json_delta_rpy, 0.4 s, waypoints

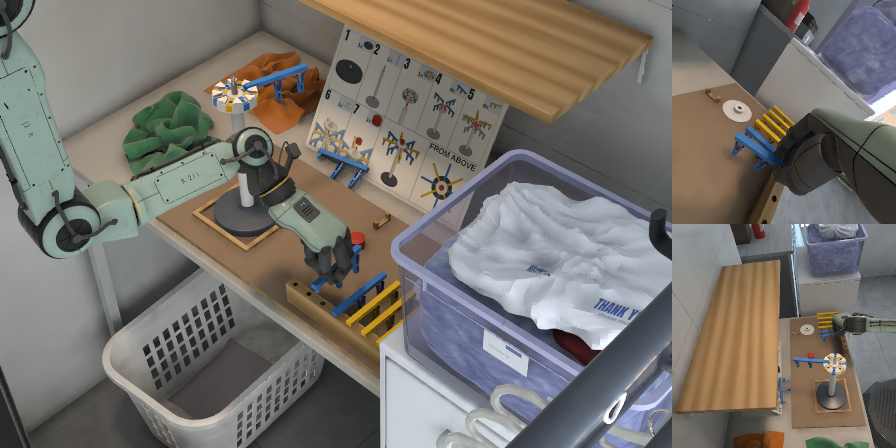R 516 -40 110, 4 -10 -99, 49 -86 11, 6, tips 20 44 148, 31 69 150, 9 68 149, -13 49 74. Camera 22 -1264 1437, 28 68 -68, 91 -41 -3

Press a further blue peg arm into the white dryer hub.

{"arm": {"position": {"x": -57.9, "y": 57.0, "z": 78.7}, "rotation": {"roll": 0.4, "pitch": 9.7, "yaw": 23.9}, "grip": 0.00, "thumb": {"thumb_x": 4.0, "thumb_y": 28.0, "thumb_z": -11.0}, "index": {"index_x": -2.9, "index_y": -14.6, "index_z": -6.0}, "middle": {"middle_x": -2.0, "middle_y": -15.0, "middle_z": -7.0}, "ring": {"ring_x": 0.0, "ring_y": 1.2, "ring_z": -4.9}}}
